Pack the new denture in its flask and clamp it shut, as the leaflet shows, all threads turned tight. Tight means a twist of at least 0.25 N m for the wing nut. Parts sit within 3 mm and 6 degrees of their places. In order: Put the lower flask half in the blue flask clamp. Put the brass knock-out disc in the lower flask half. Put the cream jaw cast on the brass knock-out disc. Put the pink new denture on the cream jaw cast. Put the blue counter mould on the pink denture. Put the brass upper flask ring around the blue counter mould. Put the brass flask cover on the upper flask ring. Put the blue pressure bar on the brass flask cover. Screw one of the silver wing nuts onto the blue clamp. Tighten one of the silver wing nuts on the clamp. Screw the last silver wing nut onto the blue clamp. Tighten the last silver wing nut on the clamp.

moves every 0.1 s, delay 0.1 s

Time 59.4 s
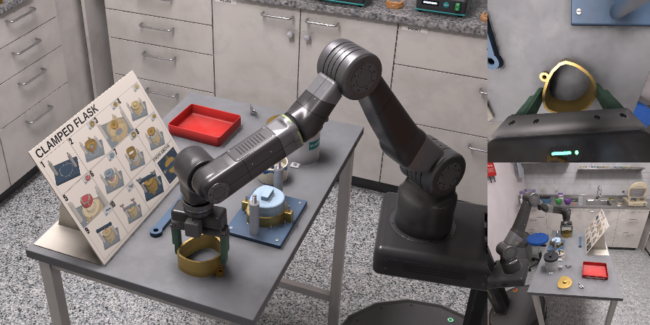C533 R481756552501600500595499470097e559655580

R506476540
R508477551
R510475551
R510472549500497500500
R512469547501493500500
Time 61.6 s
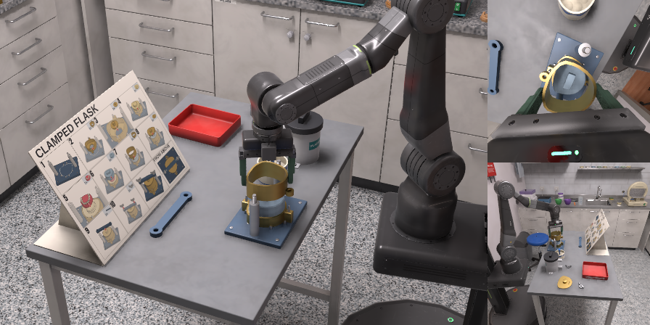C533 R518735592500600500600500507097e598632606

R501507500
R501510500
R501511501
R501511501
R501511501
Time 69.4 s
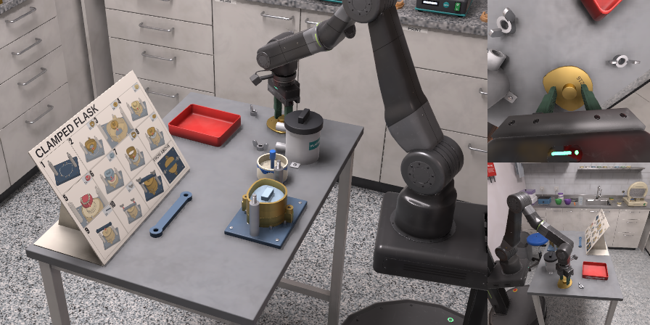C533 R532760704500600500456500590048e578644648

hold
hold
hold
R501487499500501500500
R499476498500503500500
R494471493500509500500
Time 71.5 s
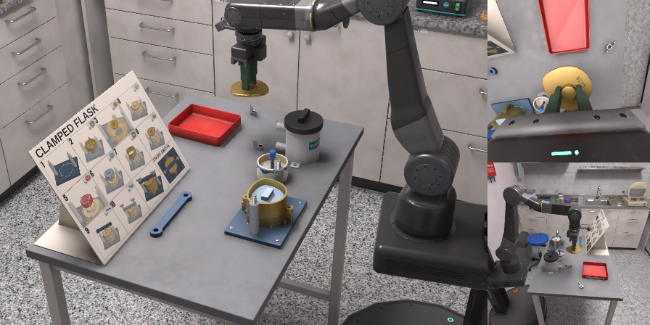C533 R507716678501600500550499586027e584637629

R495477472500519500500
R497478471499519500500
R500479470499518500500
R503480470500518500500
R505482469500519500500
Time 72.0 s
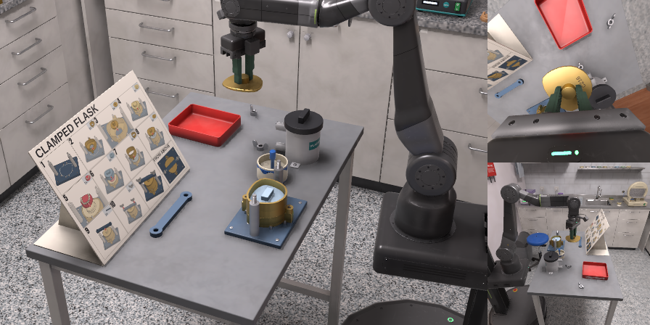C533 R504704663500600500577500564027e588635624

R507484468500519500500
R509486467500518501500
R510488467500518501500
R511491467499519500500
R510494466499519500500
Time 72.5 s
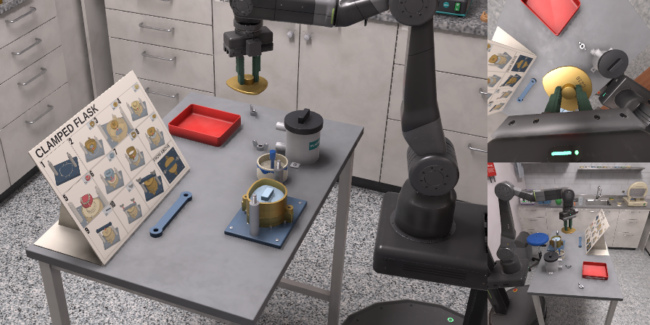C533 R508697645500600501594500533027e597632618

R509499466500518500500
R509502466500518500500
R509507467499519500500
R509510468499519500500
R507514469500519500500
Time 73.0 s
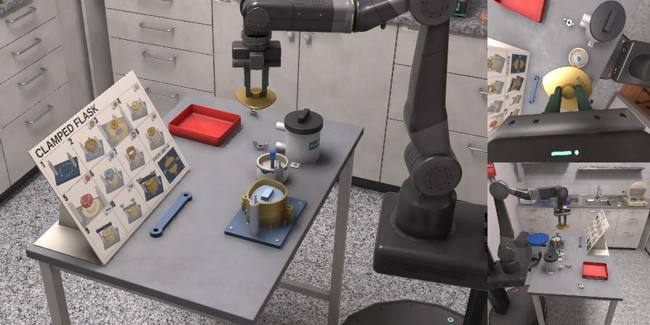C533 R513698627500600500600500498027e604631614

R506517471500518500500
R505520473500518500500
R505522475499519500500
R505524476499519500500
R505525477500519500500
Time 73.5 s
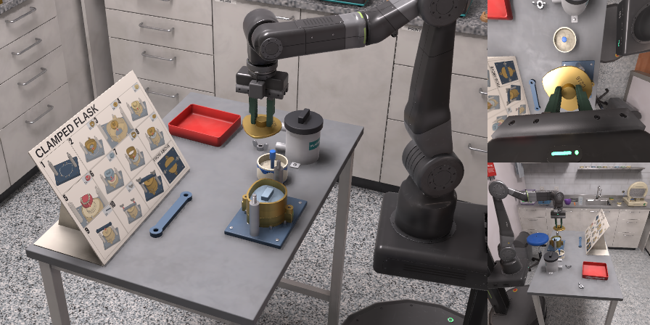C533 R515709611500600500593500463027e606631612

R504525478500518500500
R504525478500518501500
R504525478500519501500
R504525479500518500500
R503524483499516500500
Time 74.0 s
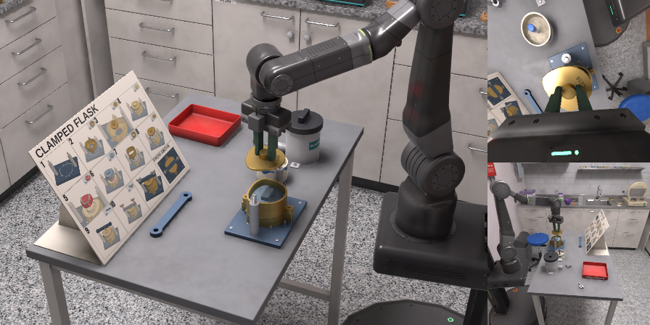C533 R517723599500600501574501433027e603631610

R503522488499513500500
R502520494500507500500
R501518499
R501510501
hold
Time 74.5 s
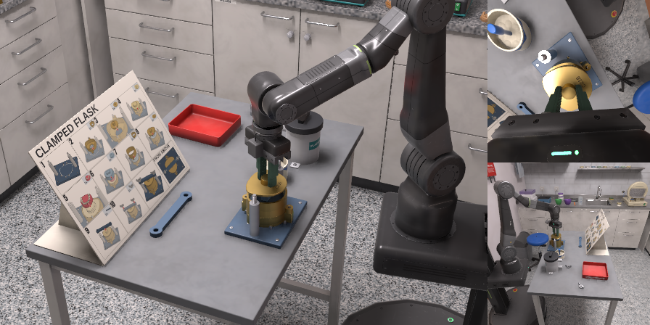C533 R518736593500600500560500420027e598632606

hold
hold
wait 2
R500498502
hold
R501499501
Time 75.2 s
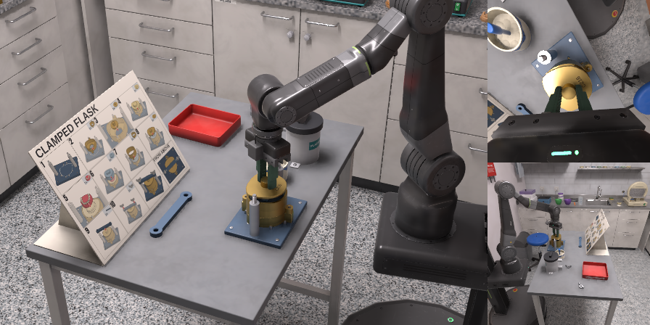C533 R518737593500600500561500420027e598632606

hold
hold
R501502500
R501506500500501500500
R501507500
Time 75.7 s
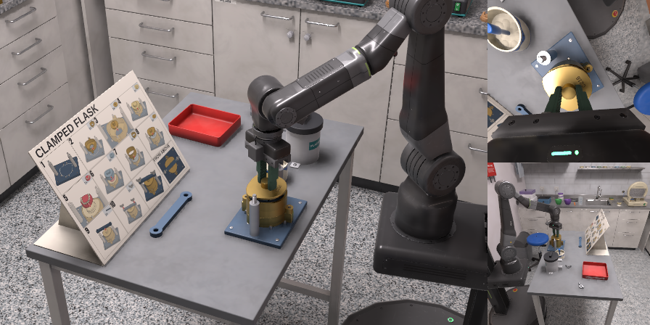C533 R518738593500600500560500420027e597632606

R501505500
R501503501
R501501501
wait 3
R501500500500500500513
hold
hold
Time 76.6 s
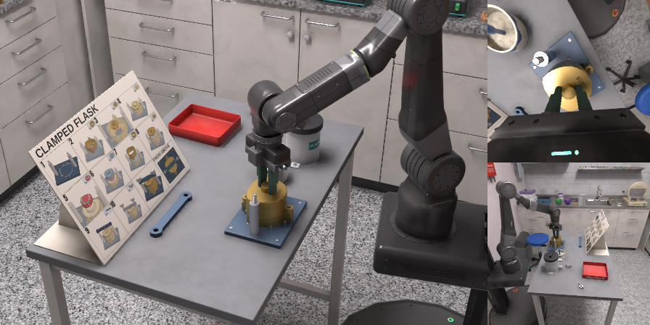C533 R518741593500600500560500420027e596633606

hold
hold
hold
R500493501
R500480501
R489474501
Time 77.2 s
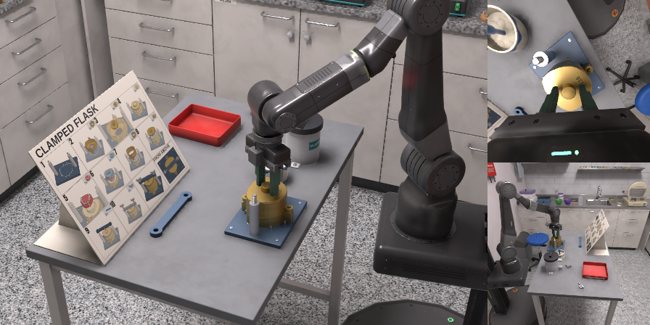C533 R518740593500600500560500420040e596633606

R470478501
R454490501500497500500
R449502502500492500500
R451513504500487500500
R454522505500485501500
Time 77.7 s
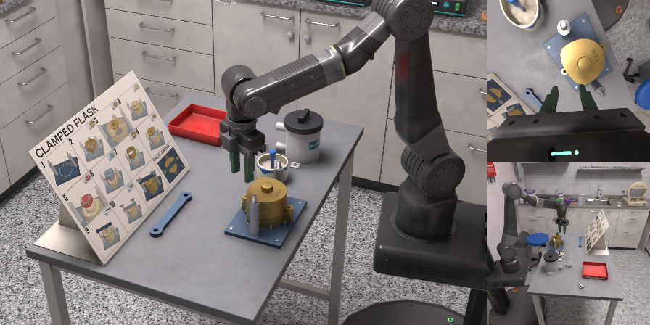C533 R501732593501600500564500423040e585636604

R456527505500484501500
R457529504500484501500
R457527504500485501500
R457523503499485501500
R461519502499487500500
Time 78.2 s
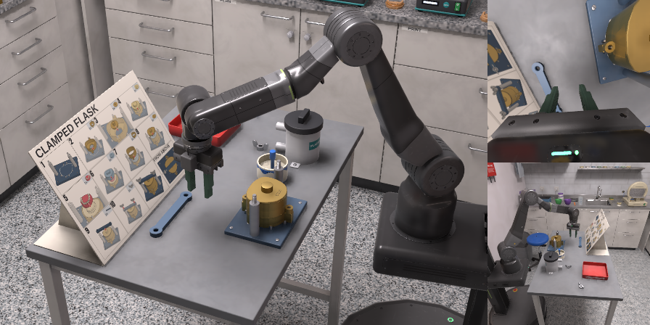C533 R476746596500600500583500445040e560649600

R467515502500489500500
R477513502500492501500
R490513501
R499510500500499501500
R501505500
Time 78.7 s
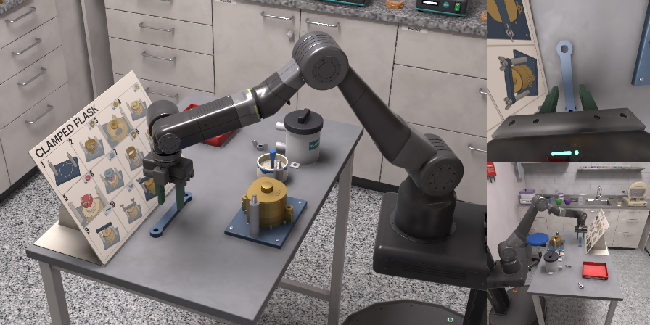C533 R461755596501600500592499460040e546660599

hold
hold
hold
hold
R501502501
R500506501
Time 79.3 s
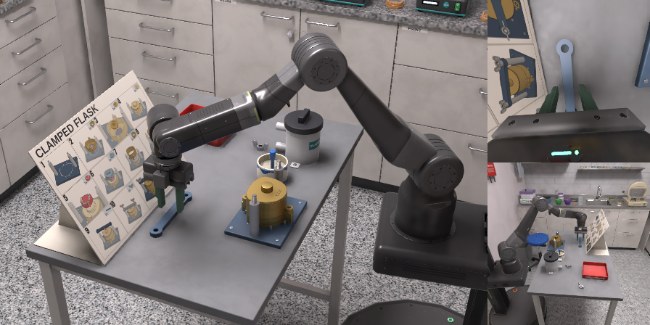C533 R461757596500600500592500461040e546661599

R500508501
R500509501
R501508501
R501506501
hold
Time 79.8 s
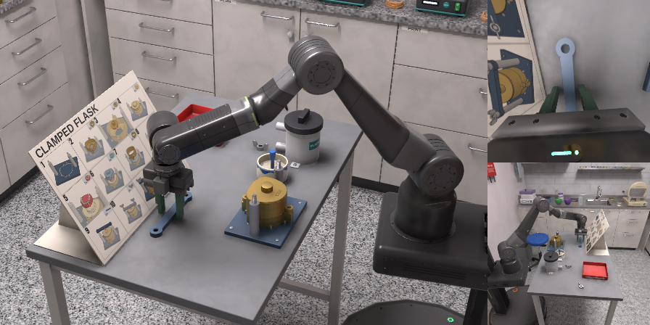C533 R460762596500600500592500461040e544663598

hold
R501499500500500500460
hold
hold
R501499501
hold
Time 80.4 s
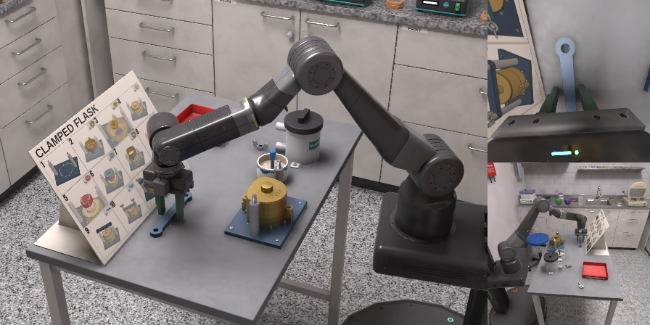C533 R460762596500600500592500461034e544663598

hold
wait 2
R501488501
R504477501
R518468499
R533465497
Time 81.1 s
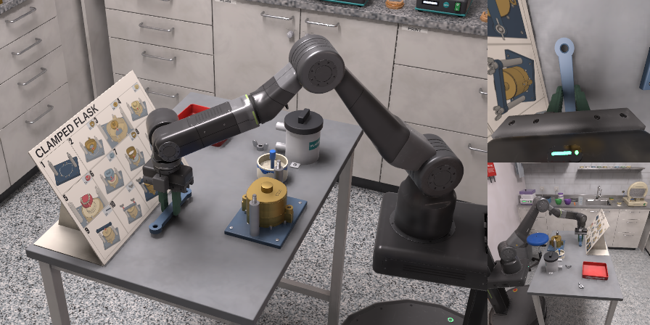C533 R461758597500600500592500461022e545661599

R542465497
R545467498
R545467498
R545465498
R545466498
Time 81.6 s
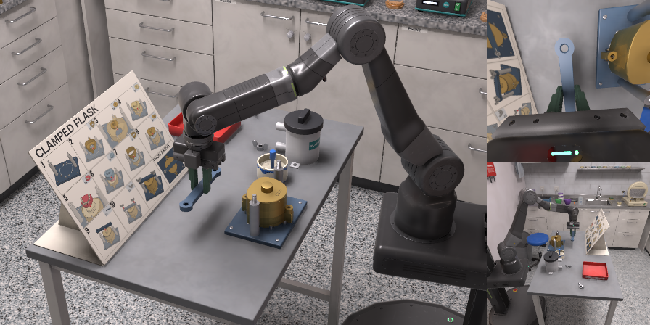C533 R482741595500600500592500461022e567645601

R545468498
R547473497
R549480498
R546489498
R539497498
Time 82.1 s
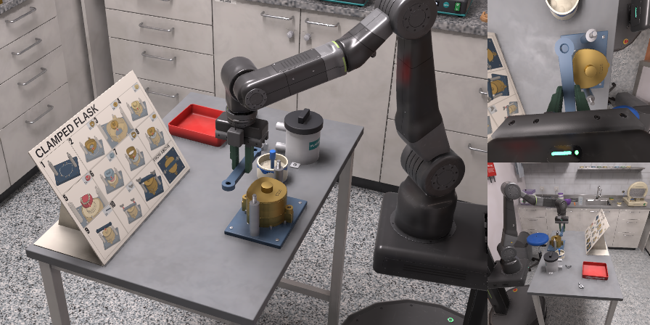C533 R506726594500600500592500461022e592634606

R525506499
R512511499
R504508500
hold
hold
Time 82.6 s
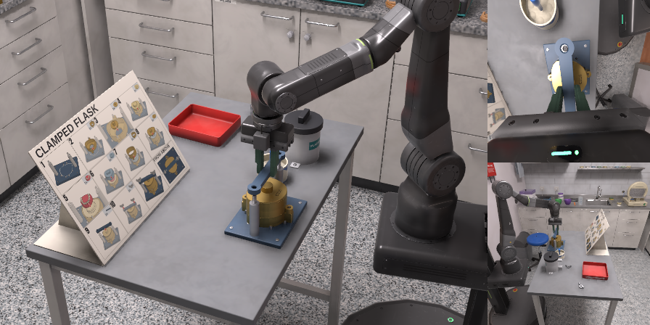C533 R518729593500600500592500461022e601632608

hold
R501504500500499500500
R501509500
R500512500
R500512501
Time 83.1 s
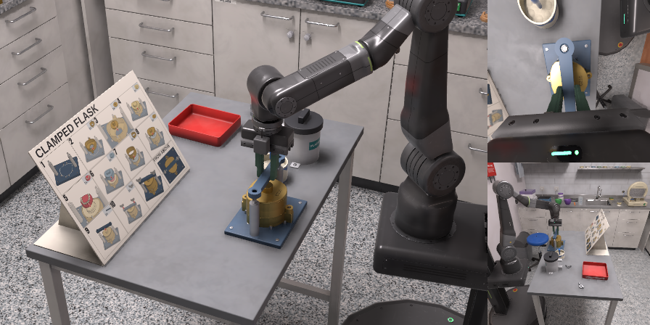C533 R518732593500600500592500461022e600632607

R501510501
R501507501
R501503500
R501500500
hold
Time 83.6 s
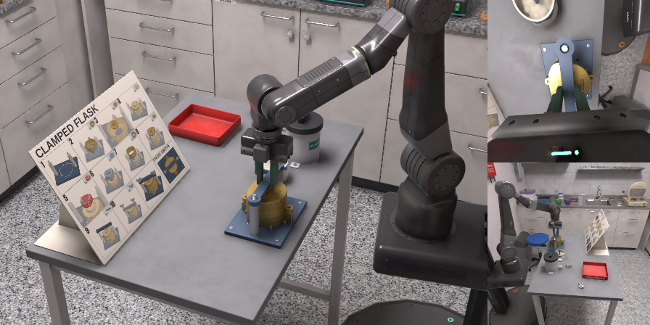C533 R518737593500600500592500461022e597632606

hold
hold
R501500501500500500512
hold
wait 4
R500493501
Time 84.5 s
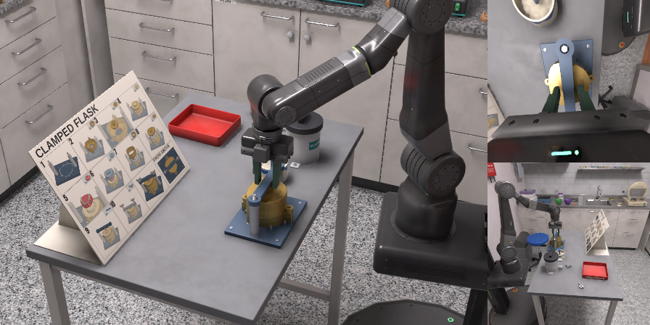C533 R518737593500600500592500461034e597632606

R499481502500499501500
R495477509499494501500
R488483521499488500500
R482489530499484500507
R481492533499482500500
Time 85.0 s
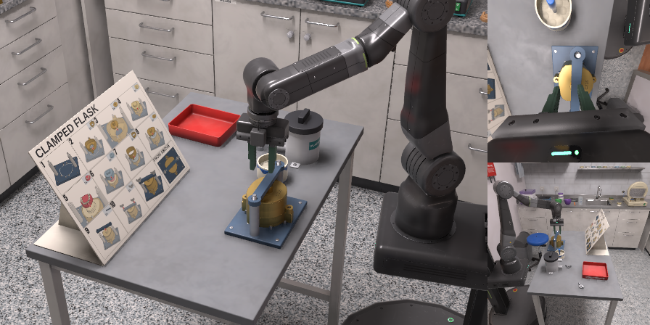C533 R514729599500600499596500473034e599632608

R482495534499481500500
R484499535499482500500
R486503536499482500500
R489507536499482500500
R491511535499482500500
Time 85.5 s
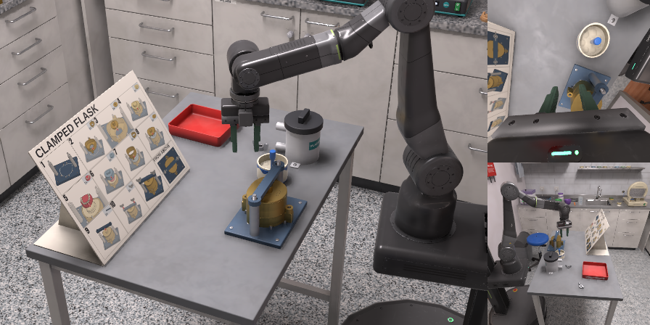C533 R505728618501600496600499508041e591634612

R493515535499482500500
R496517535499482500500
R498518534499482500500
R500518534499482500500
R502518534499482500500
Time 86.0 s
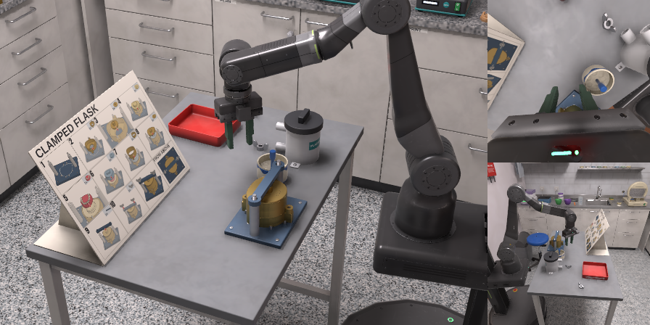C533 R502737637503600494591500541041e581637617

R506516534499482500500
R509515534499482499500
R513513535499482499500
R516511534499482499500
R519508533500482499500
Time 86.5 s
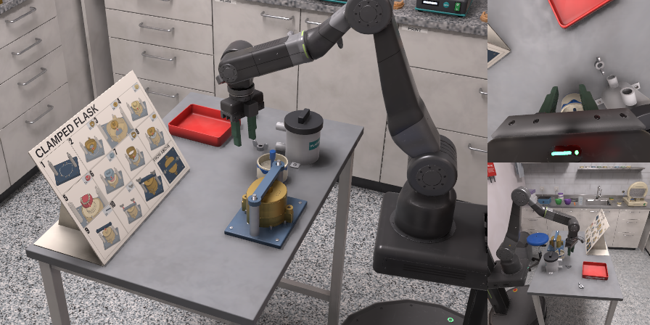C533 R506746656507599493572500569041e575640625

R520507531500482499500
R519507528500484499500
R516507523500487499500
R511508515500491499500
R506510507500495500500
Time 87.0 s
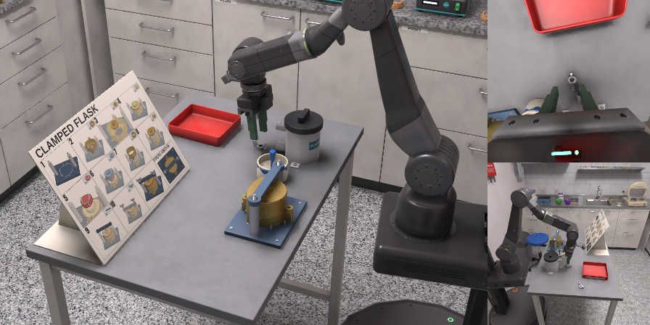C533 R515750671510599494549500587041e574641632

R502509502
R501505500
hold
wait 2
R501499499
hold
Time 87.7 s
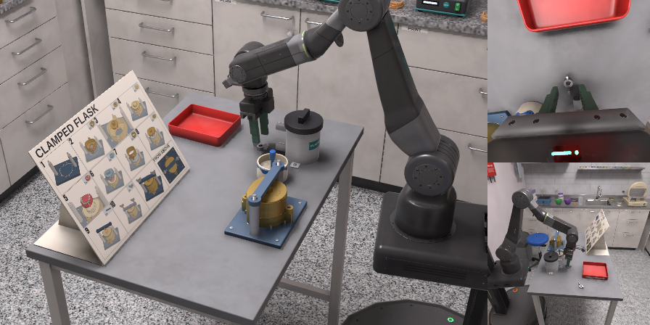C533 R516754672510599494547500588041e573642633

hold
hold
hold
R501499499
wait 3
R501504499500499500500
R501510499
R501513499500499500500
R501514499
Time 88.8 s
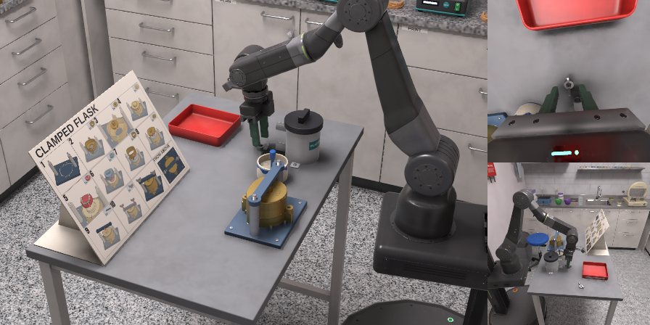C533 R516757671511599494546500589041e572643633

R501512500
R501509500
R501505500
hold
hold
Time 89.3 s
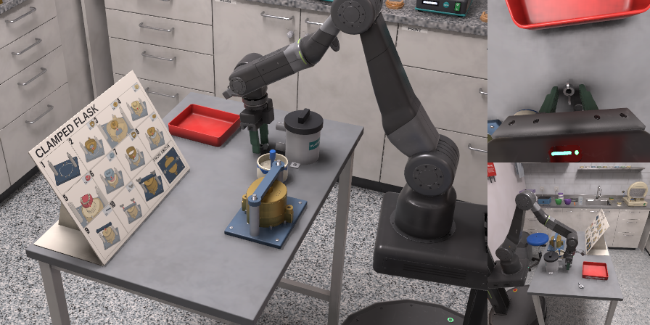C533 R516762672511599494546500589041e569644635

R501499499500500500460
hold
hold
hold
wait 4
R501488500
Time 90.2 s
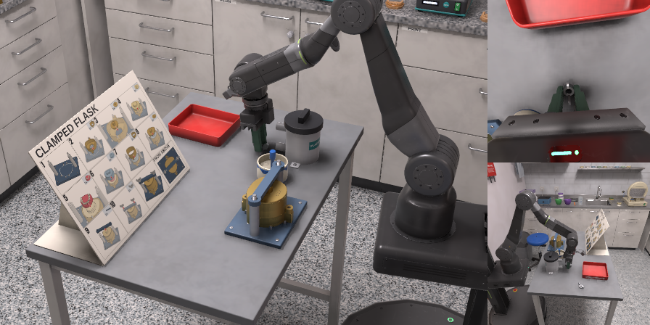C533 R516762671511599494546500589020e569644635

R500478499500498500500
R498477494500492500500
R496481489500487500500
R495483485500483500500
R495484483500482500500
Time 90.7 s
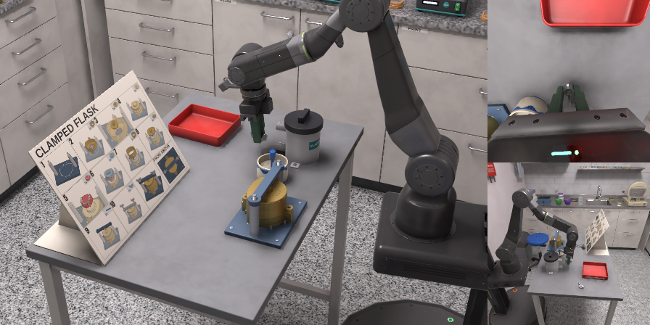C533 R514752668511599496533500594020e573642632

R494486482500482500500
R494486482500482500500
R495486481500482500500
R496486481500482500500
R497486481500482500500
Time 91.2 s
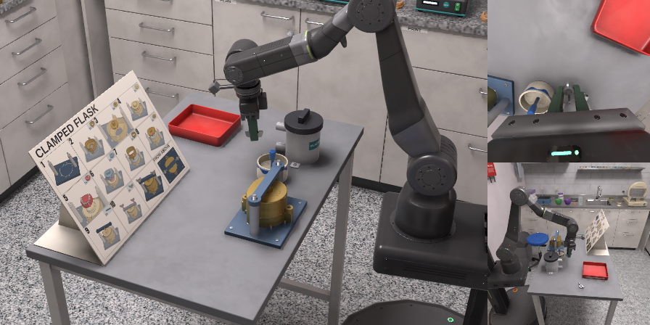C533 R511745659512599500499500600020e576639626

R498485481500482500500
R500486481500482500500
R501486481500482500500
R503486481500482500500
R505486481499482500500
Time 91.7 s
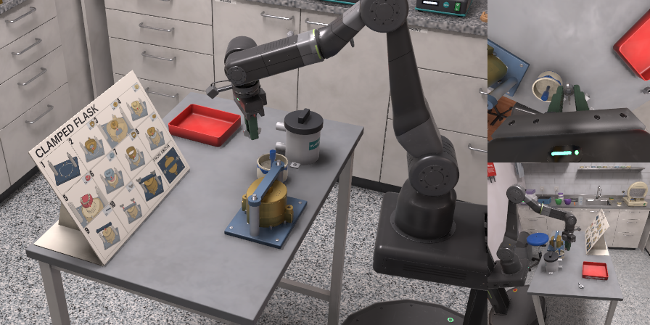C533 R510737648512599505465500594020e581637620

R506486481499482500500
R507486482500482500500
R507487482500482500500
R508488481500482500500
R509488481500482500500
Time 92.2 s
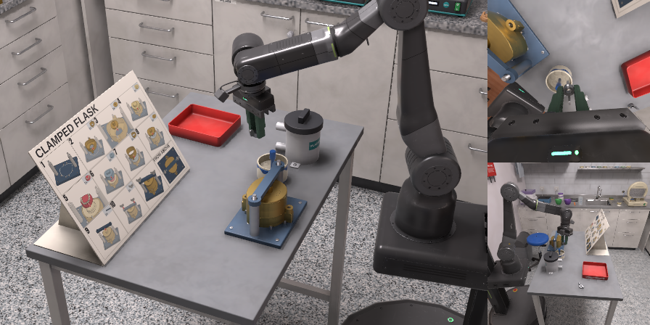C533 R513730638509599508435500576020e589634616

R509489481500482500500
R509490481499482500500
R509492480499482500500
R510493479500482500500
R510495479500482500500
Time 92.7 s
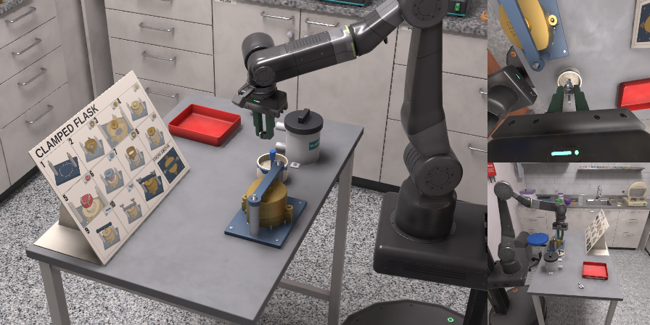C533 R518725627506599510413500550020e599632613

R510497479500482500500
R509499479500482500500
R510501479499482500500
R510502480499483500500
R509503483500485500500
